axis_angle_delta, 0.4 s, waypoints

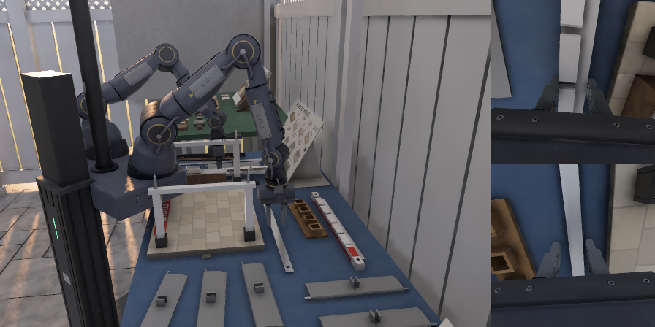R 257 -503 814, 0 0 -100, -73 68 0, 35. L 446 -63 816, 0 0 -100, -68 -73 0, 38. Base. Camera -626 -1163 1428, 70 62 -35, 66 -75 -2

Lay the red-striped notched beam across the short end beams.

right position: 6.4 -6.6 2.9; rotation: -0.91 0.24 0.35 0.1; gripper: 5.3
left position: 0.0 0.0 4.6; rotation: -0.43 -0.84 -0.34 0.1; gripper: 0.0
base: 0.0 0.0 0.0
